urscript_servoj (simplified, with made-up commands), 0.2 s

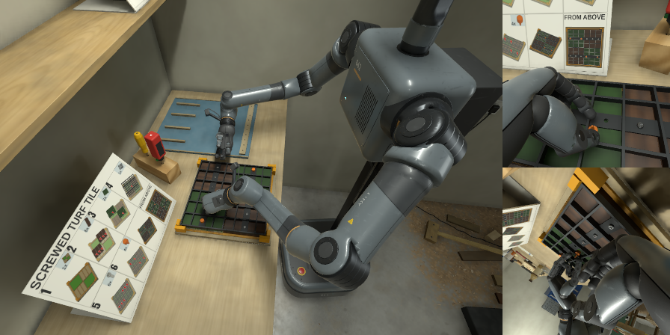R joints 13 32 -14 81 109 -73 91, 541 -121 1008, 8 93 37, 5 36 -93, 26, tips 17 26 123, 25 68 124, 6 68 125, -13 40 67. L joints 44 47 -86 97 2 -44 132, 567 52 922, 12 -48 -87, -94 -33 6, 5, tips 16 -31 124, 25 -61 125, 6 -44 75, -13 -40 66. Torso joints 826. Base. Camera 448 561 1726, -3 -63 -77, -100 5 0
right: servoj([0.2271, 0.5623, -0.2462, 1.4182, 1.9011, -1.2783, 1.5880])
right: rq_move(186)
right: set_thumb([0.017, 0.026, 0.123])
right: set_index([0.025, 0.068, 0.124])
right: set_middle([0.006, 0.068, 0.125])
right: set_ring([-0.013, 0.040, 0.067])
left: servoj([0.7596, 0.8271, -1.4940, 1.7010, 0.0333, -0.7684, 2.3014])
left: rq_move(241)
left: set_thumb([0.016, -0.031, 0.124])
left: set_index([0.025, -0.061, 0.125])
left: set_middle([0.006, -0.044, 0.075])
left: set_ring([-0.013, -0.040, 0.066])
set_torso([0.826])
set_base([0.000, 0.000, 0.0000])

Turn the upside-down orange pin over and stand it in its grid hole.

right: servoj([0.2307, 0.5609, -0.2466, 1.4116, 1.9013, -1.2799, 1.5865])
right: rq_move(185)
right: set_thumb([0.017, 0.025, 0.123])
right: set_index([0.026, 0.068, 0.124])
right: set_middle([0.006, 0.069, 0.124])
right: set_ring([-0.013, 0.040, 0.066])
left: servoj([0.7233, 0.8152, -1.4765, 1.6744, -0.0528, -0.7488, 2.3381])
set_base([0.000, 0.000, -0.0001])
